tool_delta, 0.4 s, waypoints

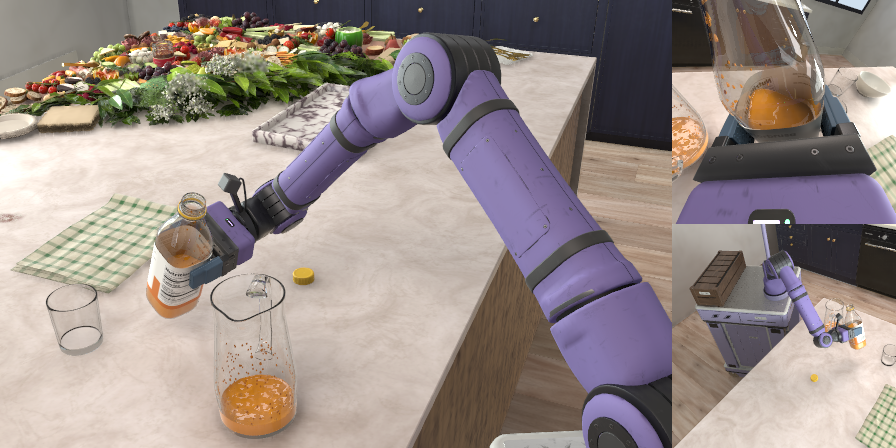R -247 609 1011, -75 12 -65, -63 -42 65, 73. Camera 792, -1 48 88, 100 2 0

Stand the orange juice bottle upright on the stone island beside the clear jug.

R454520468496497533498
